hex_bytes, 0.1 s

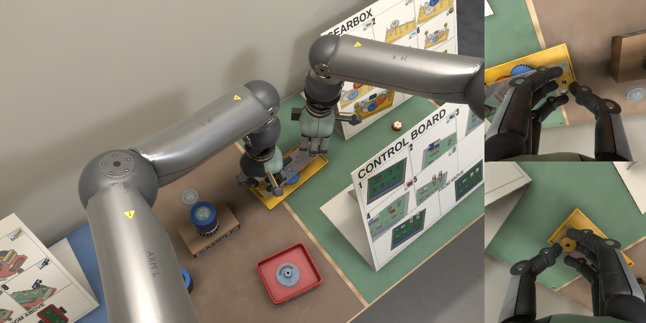R 130 893 513, 0 100 0, -9 0 -100, 16, tips 0 -13 144, 23 11 145, 0 21 147, -23 3 143. L 2 891 408, 0 100 0, -95 0 -32, 14, tips 0 14 144, 23 -13 146, 0 -18 146, -23 0 142. Base. Camera 961, -4 89 46, 100 5 0

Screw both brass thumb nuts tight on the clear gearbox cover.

8087EF7FF8008079C8FDA80080080080080F80A8007EA7F6800800800800800800800800800FFA800800800800800800800800800800800800800800800
